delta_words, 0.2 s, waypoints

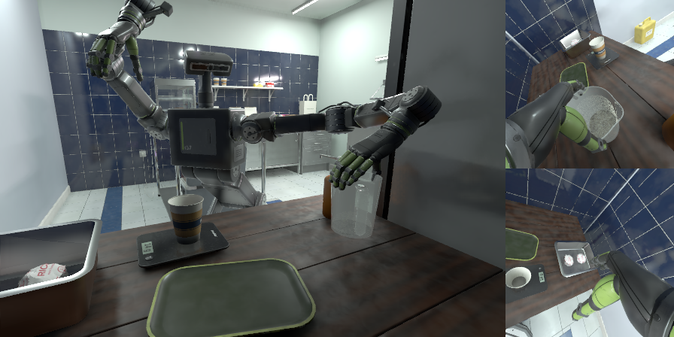R -333 -85 711, 0 100 0, -34 0 -94, 96, tips 15 -12 123, 21 106 124, 4 106 125, -13 107 122, -28 104 102. L 262 178 640, -9 97 21, 94 1 33, 96, tips 16 9 122, 21 -118 116, 4 -115 120, -13 -112 119, -28 -109 99. Camera 1087, 0 22 97, 100 0 0

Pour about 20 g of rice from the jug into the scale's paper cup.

R right 0 tipaway 0 L left 45 up 11 near 19 tipnear 3 ccw 1t499462501i499521507m500517503r500503501l500499499
